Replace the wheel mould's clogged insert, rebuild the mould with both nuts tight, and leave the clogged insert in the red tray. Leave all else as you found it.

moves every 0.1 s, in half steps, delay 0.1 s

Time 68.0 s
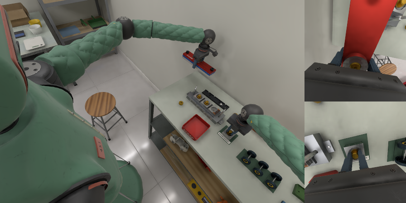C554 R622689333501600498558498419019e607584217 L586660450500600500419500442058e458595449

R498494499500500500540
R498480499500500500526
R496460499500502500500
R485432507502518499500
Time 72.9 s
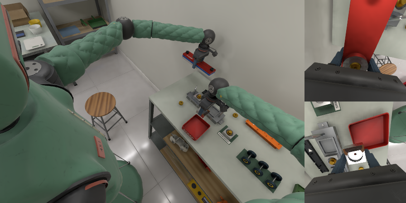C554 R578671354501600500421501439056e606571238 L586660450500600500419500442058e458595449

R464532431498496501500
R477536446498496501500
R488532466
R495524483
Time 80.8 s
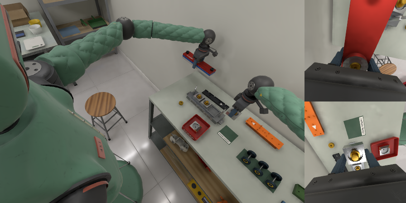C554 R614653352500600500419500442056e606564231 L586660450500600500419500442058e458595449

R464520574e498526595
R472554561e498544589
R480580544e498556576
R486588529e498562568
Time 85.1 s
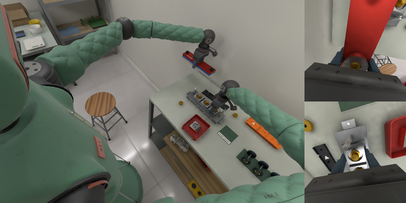C554 R606686371500600500419500442056e605582252 L586660450500600500419500442058e458595449

R499492496
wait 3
R499498498500500500516
R499502498
hold
R499496496
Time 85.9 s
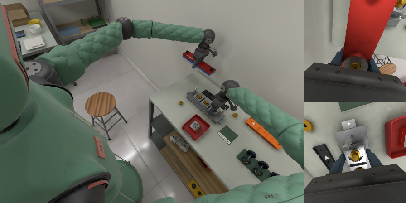C554 R606686371500600500419500442072e605582252 L586660450500600500419500442058e458595449

R499480496
R499462496
R499436496
R501418496500498500500 L498482494
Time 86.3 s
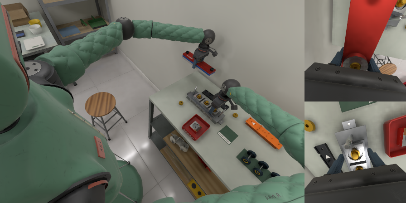C554 R606682370500600500419500442072e605579250 L586660450500600500419500442058e458595449

R511406497502480499500 L500484481
R525410494500458500500e498474499 L502484466
R541426492500434500500e497482505 L507484448
R556444491500414500500 L511484434
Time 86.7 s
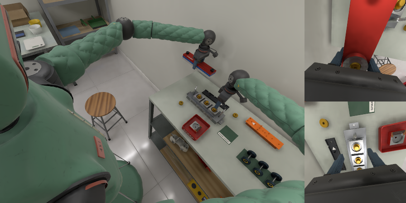C554 R610664370500600500432500426072e605571247 L586660446500600500419500442058e459595449

R572480489500406500500 L514486414
R583514485500404500500 L514486402e543512476
R586542486500408500500 L515486399e549506475
R586554486499408498500 L513484400e548508473
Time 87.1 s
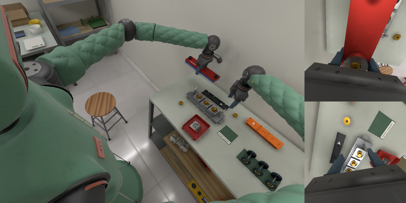C554 R628663368499600500500500400072e606576246 L590660426500600500419500441058e464596446

R576568487499406498500 L513484398e549512470
R564572491501406498500 L513482398e551506470
R550574491501418498500 L513486398e555508467
R538560495499436498500 L514486395e556508464
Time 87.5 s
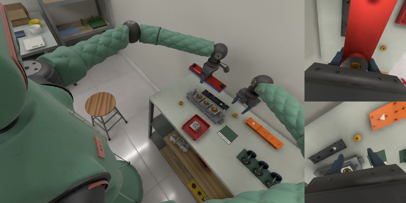C554 R642679366500600500560500420072e606586248 L593660405500600500419500441058e471597442

R522540497499458498500 L514490402e557510462
R506528498 L510502415e552520463
R499512498 L505510436e543522468
L503510455e534522473
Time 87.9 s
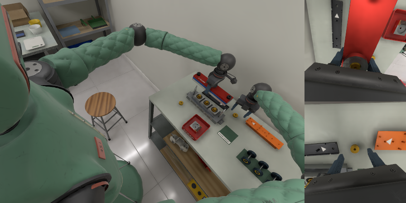C554 R646686366500600500574500433072e606590250 L596662388500600500419500442058e479599436

R498496501500500500500 L500508473e525516480
L499502490e515512487
L498496499e512510490
Le512508490
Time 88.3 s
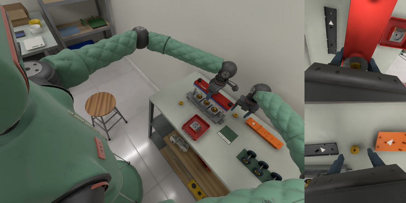C554 R646687366500600500574500433072e605591250 L597667383500600500419500442058e481601435

R496494499
hold
hold
L496486501
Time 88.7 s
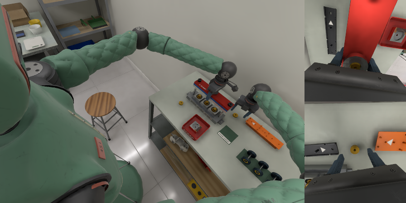C554 R646686366500600500574500433072e606590250 L597667383500600500419500442058e481601435

hold
R497496503 L495488504
R495494504 L495486504
L495486504
hold
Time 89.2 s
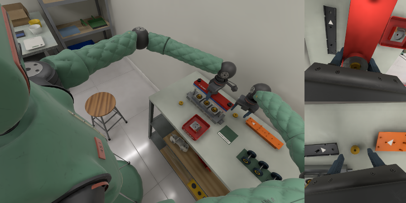C554 R645686366500600500574500433072e605590251 L597667384500600500419500442058e480601435

hold
hold
L496488499
L496490499
L496494499
